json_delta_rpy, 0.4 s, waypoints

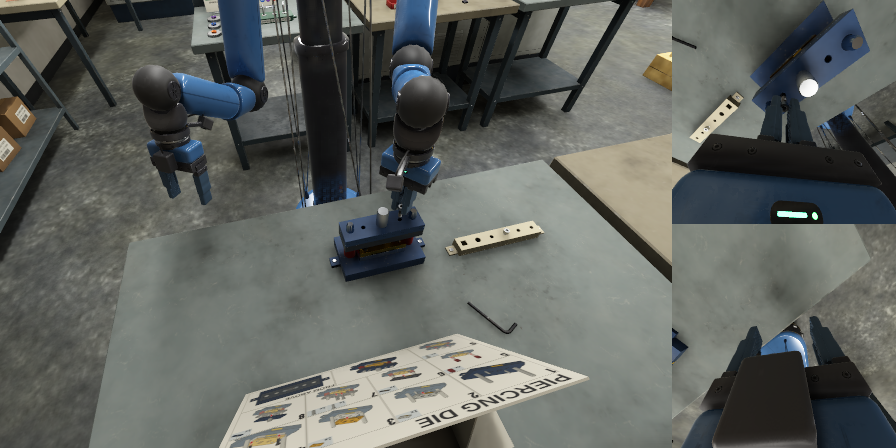R 431 -418 151, 18 -10 -98, -50 -87 0, 70. L 590 15 162, 1 -1 -100, -78 -63 0, 12. Base. Camera 996 -209 645, -62 13 -77, 24 97 -3

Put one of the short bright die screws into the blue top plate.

{"right": {"position": {"x": 0.1, "y": 0.2, "z": 0.1}}, "left": {"position": {"x": -0.4, "y": 1.4, "z": -4.3}, "rotation": {"roll": 0.5, "pitch": 0.0, "yaw": 0.0}, "grip": 0.00}, "base": {"forward": 0.1, "left": -0.1, "turn_left": 0.0}}
